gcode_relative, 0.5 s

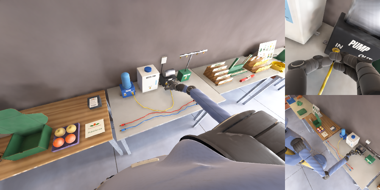R 798 -666 55, 80 -4 -59, 16 -94 29, 0, tips 0 -11 158, 15 1 157, -15 13 160. Base. Head -24 49. Camera 122 -39 890, 60 -26 -76, -41 -91 0

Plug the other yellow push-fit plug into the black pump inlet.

G91 G1 X9.3 Y-1.3 Z-0.2 A-0.2 B-0.2 C-0.1 S0.0
M100 (thumb) 0.0 -2.1 2.6
M100 (index) 0.0 1.5 1.3
M100 (middle) 0.0 1.4 1.7
